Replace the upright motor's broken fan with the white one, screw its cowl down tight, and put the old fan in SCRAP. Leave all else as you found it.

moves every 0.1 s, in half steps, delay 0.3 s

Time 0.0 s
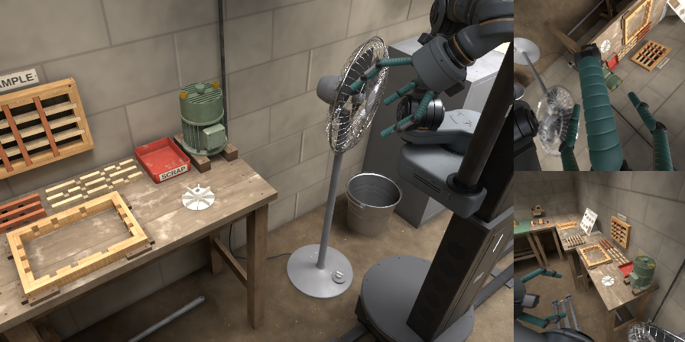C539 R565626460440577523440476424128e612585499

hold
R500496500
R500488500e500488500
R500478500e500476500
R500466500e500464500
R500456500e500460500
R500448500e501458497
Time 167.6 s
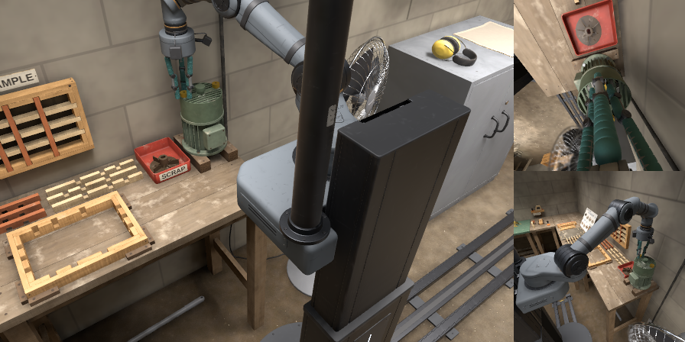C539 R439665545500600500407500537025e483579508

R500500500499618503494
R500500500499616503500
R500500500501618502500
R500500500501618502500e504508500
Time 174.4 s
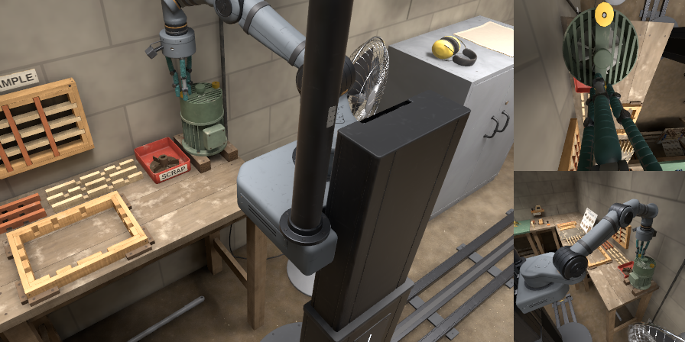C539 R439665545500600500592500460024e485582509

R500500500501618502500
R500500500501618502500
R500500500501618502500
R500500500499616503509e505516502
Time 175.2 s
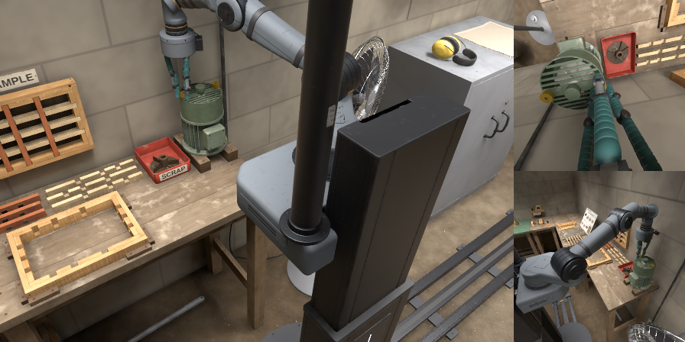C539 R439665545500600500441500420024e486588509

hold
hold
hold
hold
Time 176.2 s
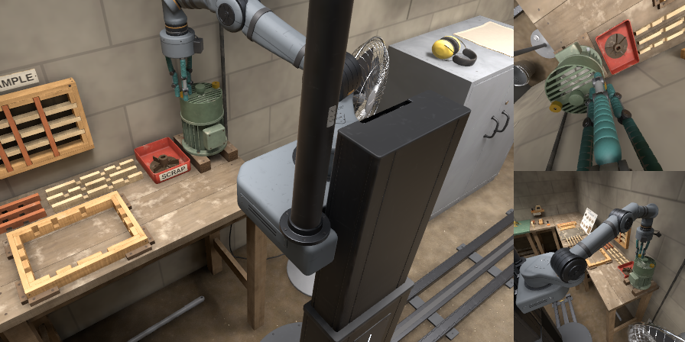C539 R439665545500600500455500411033e485586509

R500500500499384498500
R498500501500386500500
R500498500500386500500
R500500500500384500500e500496500
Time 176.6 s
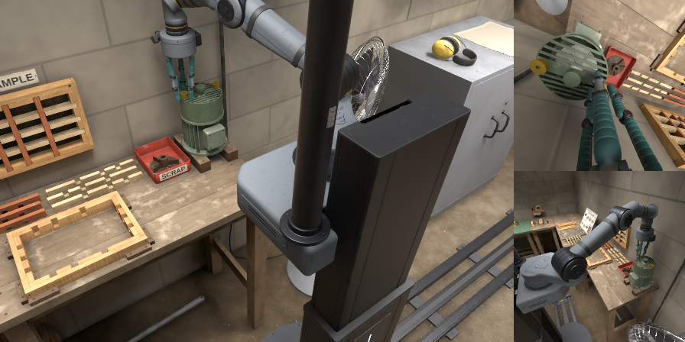C539 R439665545500600500540500408033e485584509

R500500500502386499500
R500500500502386499500
R499500498499386498500
R500500500499384498500e496498502
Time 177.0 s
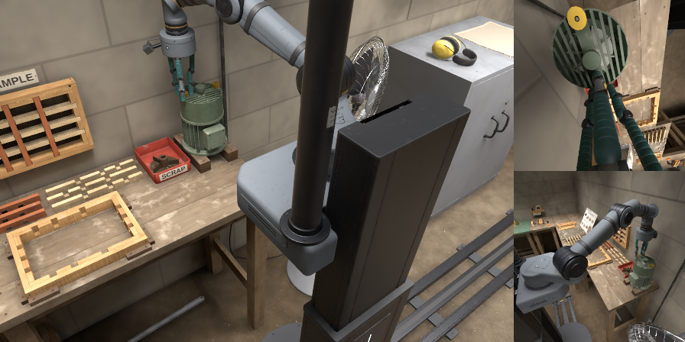C539 R439665545500600500596500472033e485582509

R500500500500384500500
R501500502500386500500
R501500502501386497500
R499500498501384497500e496498497
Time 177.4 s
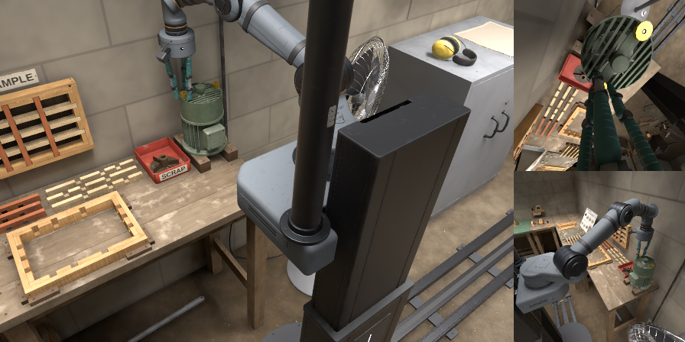C539 R438665545500600500583500556033e484581509

R499500498500386500500
R503500501500386500496
R503500501499384498500
R498500501499400498486
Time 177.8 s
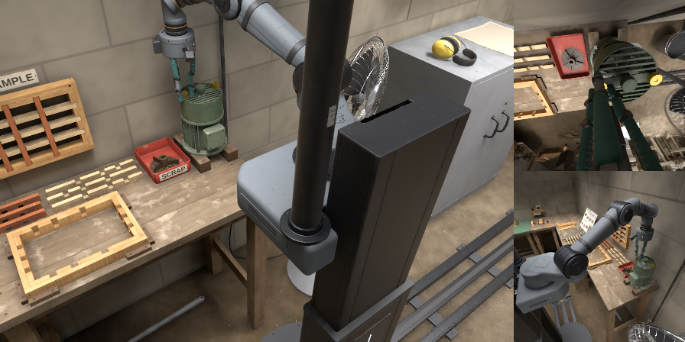C539 R438665544500600500510500599033e484580508

R497500499500482500500e500502500
R500500500500568500500
R500500500500608500500
R500500500500616500500e503508501
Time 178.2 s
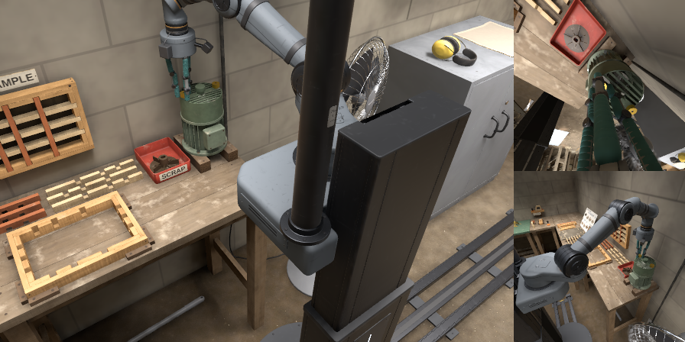C539 R439665545500600499441500581026e483579509

R500500500501616502500
R500500500501614502500
R500500500501614502500
R500500500501614502500
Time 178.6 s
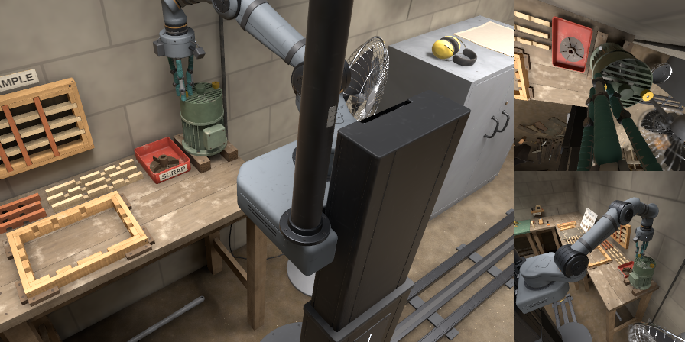C539 R439665545500600500517500599024e484580509

R500500500501614502500e504508500
R500500500501616502500
R500500500501616502500
R500500500501616502500
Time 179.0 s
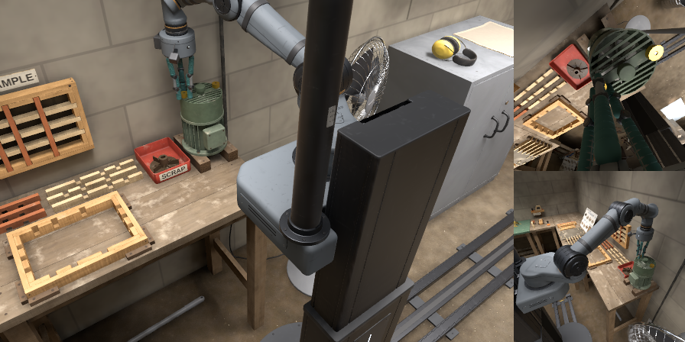C539 R439665545500600500586500551024e484581509

R500500500501614502500e504510500
R500500500501614502500
R500500500501614502500
R500500500501614502500
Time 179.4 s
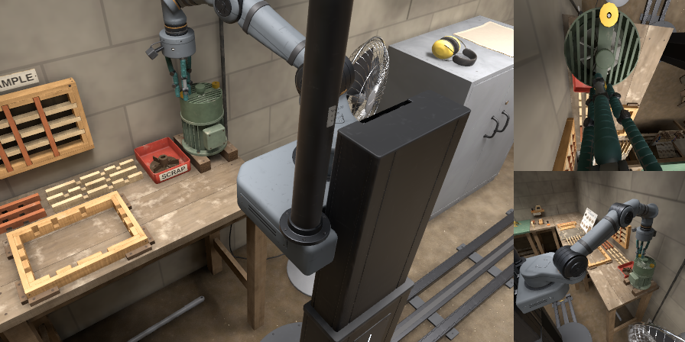C539 R439665545500600500594500466024e484583509

R500500500501616502500e504516503
R500500500501614502500
R500500500501614502500
R500500500501606502500
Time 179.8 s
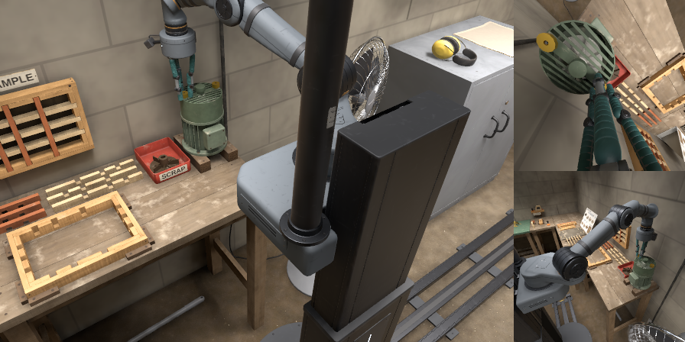C539 R439665545500600500534500406024e485585509

R500500500501568502500
hold
R500500500500508500500
hold
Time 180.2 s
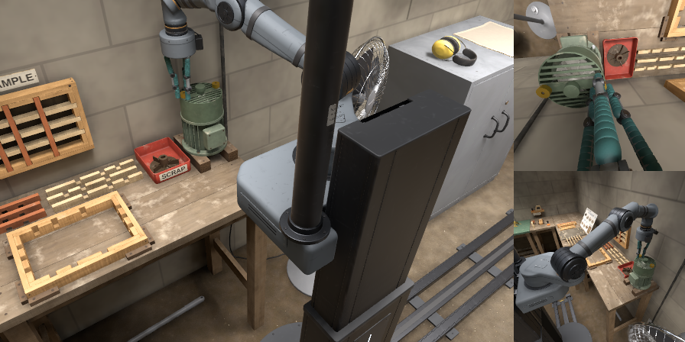C539 R439665545500600500458500409024e485587509

hold
R500500500500504500516
hold
hold
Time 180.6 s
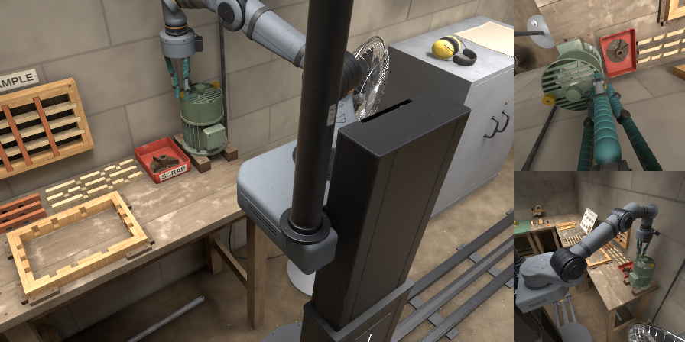C539 R439665545500600500454500411024e485587509

hold
hold
hold
R500496500
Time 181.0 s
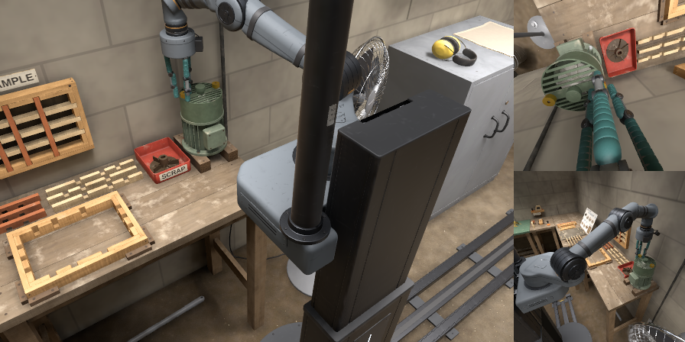C539 R439665545500600500452500412040e485587509

R500476500
R500452500500498500511
R500426500508490502500
R499406498516480505522
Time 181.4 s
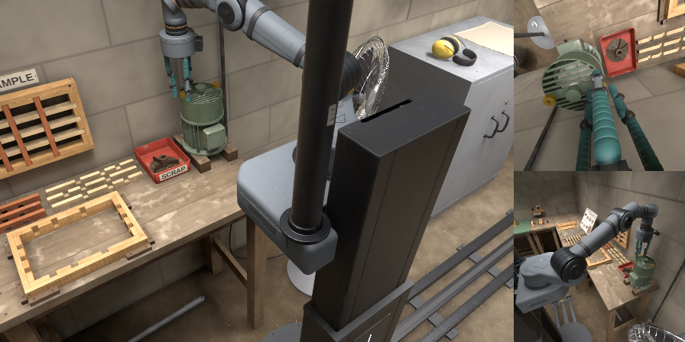C539 R439663545500600500452500412040e485586509

R502406499529466507500
R503418501538456507520e554454444
R503426501541454505500e558462439
R501428502542456502516
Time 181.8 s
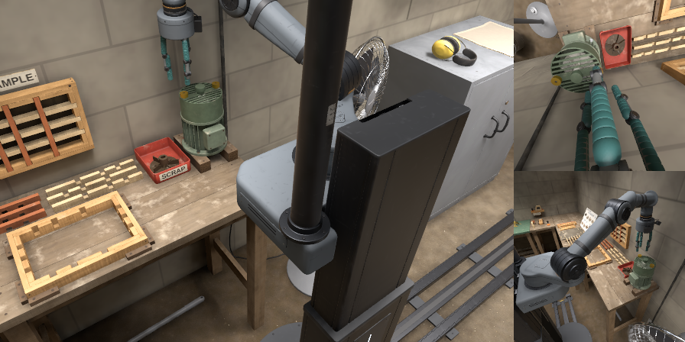C539 R439645545495599513466510406063e491574502

R500430500545456499500
R501430497546458496520
R504428495545460491500
R506426494546462489510
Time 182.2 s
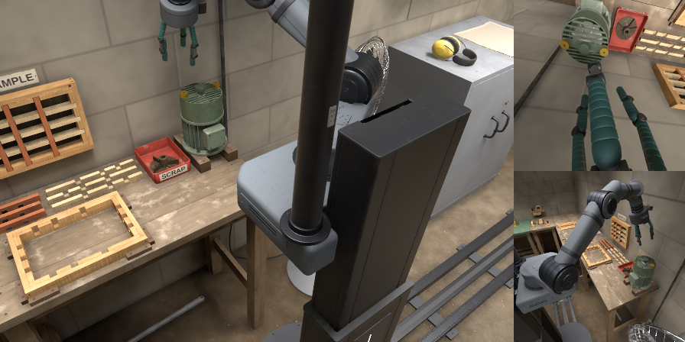C539 R439629545484590541499542409085e504565488

R504424491546466489500
R507422487542472489500
R509432488528484489500
R510452490513494495500
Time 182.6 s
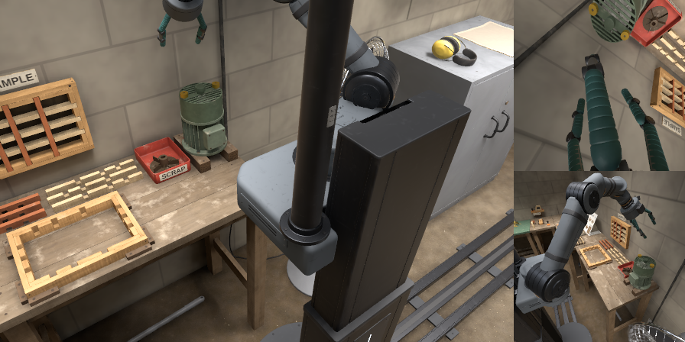C539 R440612544474572564527570433103e515558475

R503478496
R501494502
hold
hold
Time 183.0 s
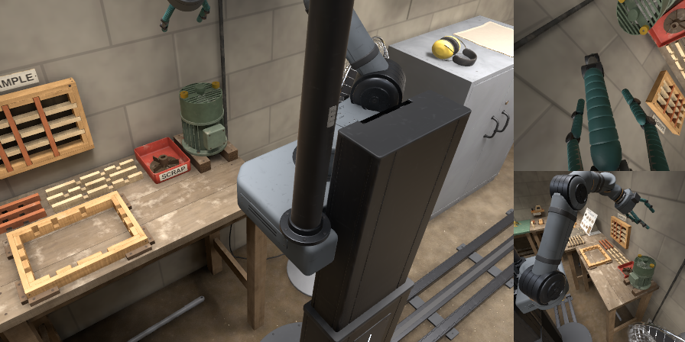C539 R442601542471563572535577446103e519555470

hold
hold
hold
hold
